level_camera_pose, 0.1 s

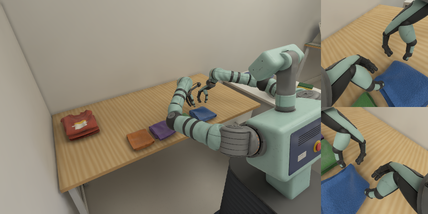R 259 673 1083, -4 87 -48, -63 35 69, 35, tips 13 16 104, 17 64 105, 3 65 105. L 187 674 1041, 44 86 -23, 25 -37 -89, 33, tips 13 -18 104, 17 -62 105, 4 -65 105. Base. Camera 1523, -2 55 84, 100 4 0
R565668521496587452437535569035t500500500i500500500m500500500 L547668510544586477525463411033t500500500i500500500m500500500 B500500500

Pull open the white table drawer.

R566664521492590458438529573013t501511498i500493499m500496500 L546664510542589481529467410036t500504500i500498500m500502500
